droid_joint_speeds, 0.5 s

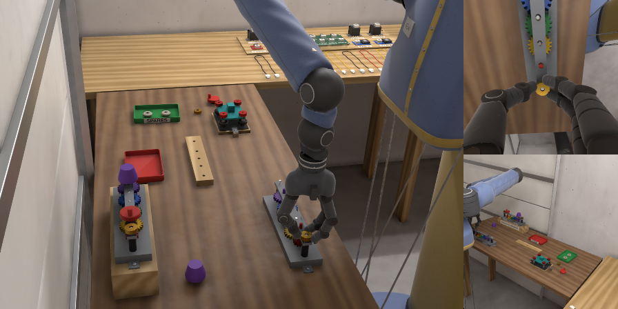R joints 99 -11 -110 104 -67 3 31, 505 281 88, 0 -1 -100, -99 12 0, 12, tips 0 -18 176, 15 12 175, -15 21 178. Torso joints 794. Base. Camera 883 1310 915, -17 -85 -50, -98 18 2

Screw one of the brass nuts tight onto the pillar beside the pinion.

[-0.06, 0.01, 0.06, -0.01, -0.10, -0.05, 0.63, 1.00, 0.000, 0.000, 0.000, 0.000, 0.001, 0.002, 0.000, -0.003, -0.002, 0.000, 0.000, 0.000, 0.000]
